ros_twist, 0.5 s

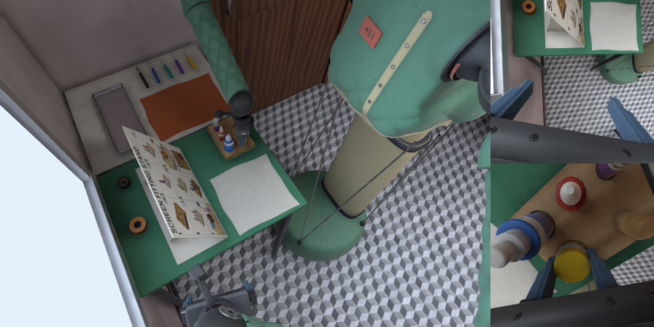R 373 -268 854, 0 0 -100, -41 -91 0, 45. L 713 245 1181, -10 -39 -91, -97 26 0, 110. Base. Camera 701 337 1880, -24 -42 -87, -87 49 0

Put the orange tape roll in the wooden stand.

right_twist: {linear: {x: 0.000, y: 0.000, z: -0.001}, angular: {x: 0.00, y: 0.00, z: 0.00}}
right_gripper: {position: 0.086}
left_twist: {linear: {x: 0.000, y: 0.000, z: 0.000}, angular: {x: 0.00, y: 0.00, z: 0.00}}
left_gripper: {position: 0.110}
cmd_vel: {linear: {x: 0.000, y: 0.000}, angular: {z: 0.000}}
